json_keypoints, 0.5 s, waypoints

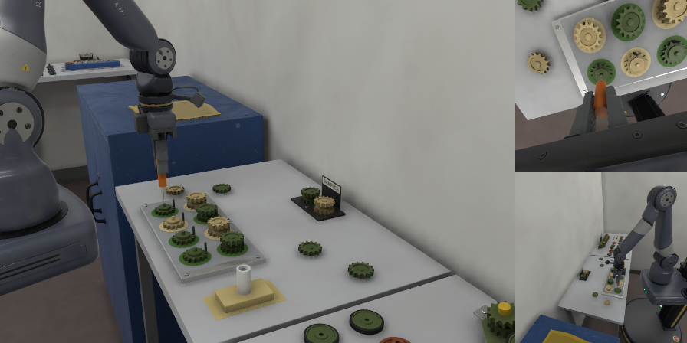R 357 36 916, -1 0 -100, -27 -96 0, 16. Base. Camera -113 -849 1275, 59 72 -36, 77 -64 -1
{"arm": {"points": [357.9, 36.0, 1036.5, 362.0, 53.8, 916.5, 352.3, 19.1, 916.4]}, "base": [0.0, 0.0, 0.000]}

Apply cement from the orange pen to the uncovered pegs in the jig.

{"arm": {"points": [306.3, -150.7, 1039.0, 308.6, -141.0, 918.9, 303.1, -161.0, 919.0]}, "base": [0.0, -0.1, 0.000]}
